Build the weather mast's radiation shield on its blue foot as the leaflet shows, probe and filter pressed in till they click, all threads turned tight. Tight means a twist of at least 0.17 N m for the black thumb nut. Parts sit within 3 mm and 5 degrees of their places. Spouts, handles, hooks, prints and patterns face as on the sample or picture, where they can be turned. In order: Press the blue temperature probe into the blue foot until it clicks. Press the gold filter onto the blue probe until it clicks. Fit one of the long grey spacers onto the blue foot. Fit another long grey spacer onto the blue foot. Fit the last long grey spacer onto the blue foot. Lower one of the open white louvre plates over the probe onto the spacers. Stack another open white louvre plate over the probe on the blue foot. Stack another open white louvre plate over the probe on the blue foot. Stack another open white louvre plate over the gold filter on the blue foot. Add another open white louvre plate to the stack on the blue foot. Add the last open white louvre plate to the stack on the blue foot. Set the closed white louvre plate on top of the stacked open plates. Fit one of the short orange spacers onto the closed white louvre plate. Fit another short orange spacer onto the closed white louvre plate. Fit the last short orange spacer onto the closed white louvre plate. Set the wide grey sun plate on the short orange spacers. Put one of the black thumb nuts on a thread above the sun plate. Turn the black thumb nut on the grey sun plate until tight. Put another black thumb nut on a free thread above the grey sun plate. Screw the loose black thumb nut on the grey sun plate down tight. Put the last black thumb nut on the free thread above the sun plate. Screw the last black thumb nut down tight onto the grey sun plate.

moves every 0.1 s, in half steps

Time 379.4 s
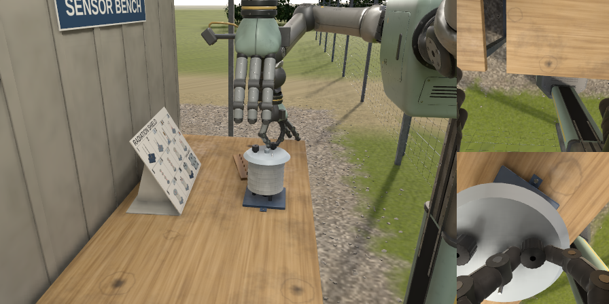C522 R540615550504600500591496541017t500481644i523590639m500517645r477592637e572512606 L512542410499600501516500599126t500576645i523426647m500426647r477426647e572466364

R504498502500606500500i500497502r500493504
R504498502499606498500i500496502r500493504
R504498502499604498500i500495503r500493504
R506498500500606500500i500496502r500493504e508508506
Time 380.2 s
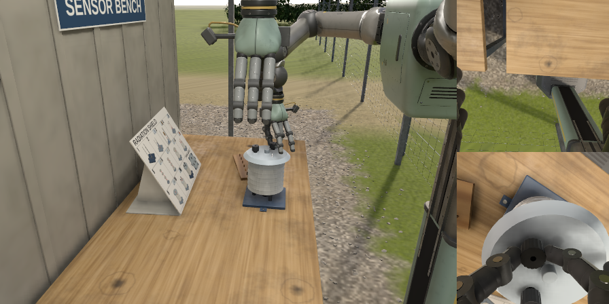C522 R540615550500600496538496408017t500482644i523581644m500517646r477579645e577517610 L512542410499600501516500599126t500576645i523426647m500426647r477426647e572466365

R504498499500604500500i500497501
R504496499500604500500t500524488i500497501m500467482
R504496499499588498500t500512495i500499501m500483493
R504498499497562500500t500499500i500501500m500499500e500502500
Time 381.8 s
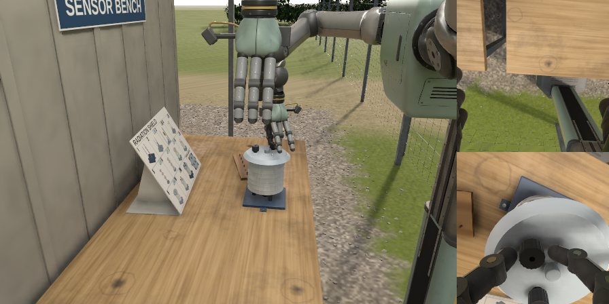C522 R540615550501600496544496411029t500475645i523597634m500522646r477594636e577517610 L512542410499600501516500599126t500576645i523426647m500426647r477426647e572466365

R501498502501382502500i500506495r500509493e487488488
R501498502501384502500r500506495
R501500502501382502500i500502498r500503497
R503498500500384500500e484486485
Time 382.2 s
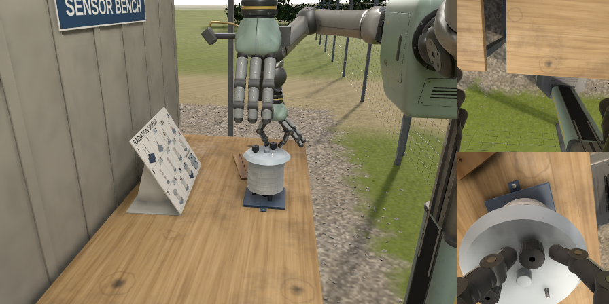C522 R540615550503600498597496476030t500475645i523601630m500523646r477601630e575515609 L512542410499600501516500599126t500576645i523426647m500426647r477426647e572466365

R502498499500382500500i500501499
R502498499501384502500
R501500502501384502500e487484488
R501500502501384502500
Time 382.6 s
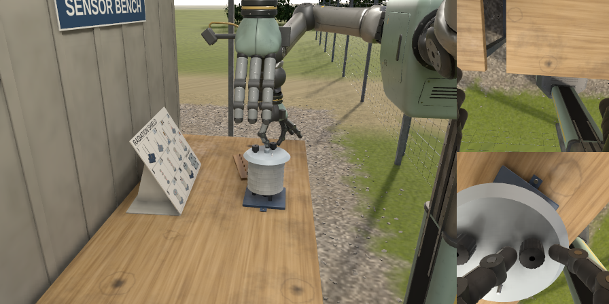C522 R540615550504600502580496560030t500475645i523602629m500523646r477602629e572511606 L512542410499600501516500599126t500576645i523426647m500426647r477426647e572466365

R502498499500386500500
R503498497500386500500e489486488
R503500500500384500500t500499500
R503498500500382503500
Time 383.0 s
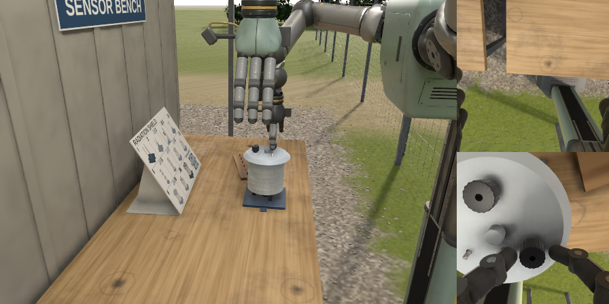C522 R539615550502600504506496600030t500475645i523602629m500523646r477602629e570508604 L512542410499600501516500599126t500576645i523426647m500426647r477426647e572467365

R502498499500400503500t500502500m500498500e496486493
R503498500500434500500t500504500m500495500
R503498500500476500500m500491500
R503500500500514500500t500504500m500496500
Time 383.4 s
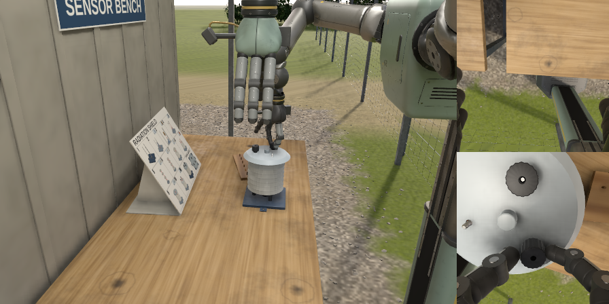C522 R539615550500600504469496595023t500478645i523602629m500519646r477602629e570506604 L512542410499600501516500599126t500576645i523426647m500426647r477426647e572467365

R503500500500550500500t500504500m500501500
R503498500499582498500t500504500m500502500
R504498502499600498500t500511496i500498502m500480492r500499501
R503498503500606500500t500524489i500495504m500459478r500497503e501510502
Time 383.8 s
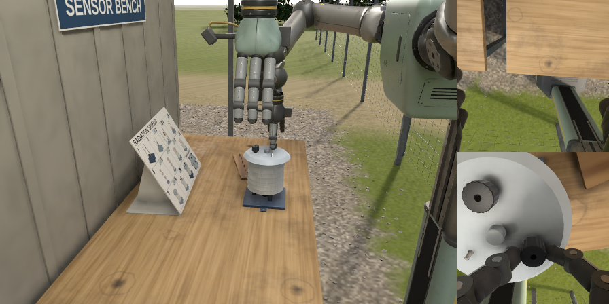C522 R540615550503600503530497595019t500481645i523602630m500517646r477602629e571509604 L512542410499600501516500599126t500576645i523426647m500426647r477426647e572467365

R503500503500606500500t500535478i500494505m500449462r500495504
R501498502500608500500i500494505m500452464r500494505
R501498502500604500500t500535479i500494505m500452465r500494505
R503498503500606500500t500534480i500493505m500453466r500494505e507508508
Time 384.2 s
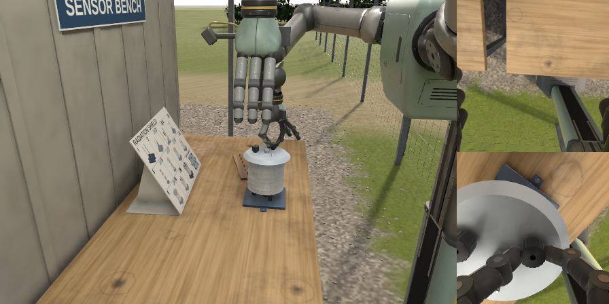C522 R540615550504600501589496545016t500482644i523595636m500516645r477596635e572512606 L512542410499600501516499599126t500576645i523426647m500426647r477426647e572467365

R503498503500606500500t500533481i500493505r500493505
R505498503500608500500i500493504r500493504
R505496503499608498500i500493504r500493504
R505498503499606498500i500493504r500493504
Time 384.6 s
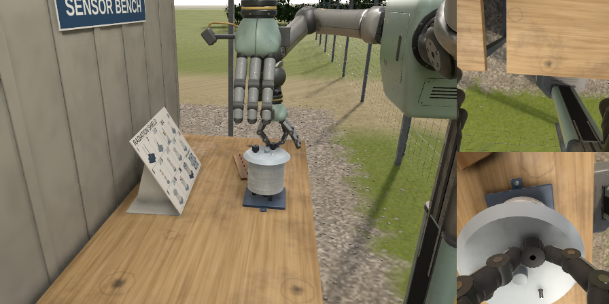C522 R540615550503600498594496467016t500482644i523586641m500516645r477588640e574514608 L512542410499600501516500599126t500576645i523426647m500426647r477426647e572466365

R505498503500608500500i500493504r500493504e509508508
R507496502500606500500
R506496500500606500500i500496502r500494503
R506498500499606498500r500495503
